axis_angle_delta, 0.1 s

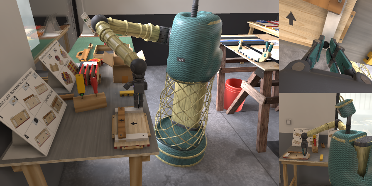R 688 -44 69, 0 0 -100, -77 -63 0, 17. Base. Camera 1473 478 695, -72 -47 -51, -55 83 0

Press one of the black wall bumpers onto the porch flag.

position: -0.2 0.2 -0.8; rotation: 0.94 0.31 0.16 0.2; gripper: 0.0
